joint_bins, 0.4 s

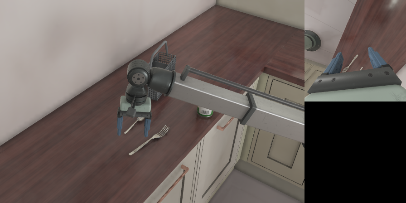R joints -4 110 224 241 5 -105 89, 971 77 228, 8 10 -99, 99 11 9, 77. Camera 864 998 1065, 4 -79 -61, -100 -7 2

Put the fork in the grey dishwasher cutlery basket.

144 124 108 108 162 160 148 115
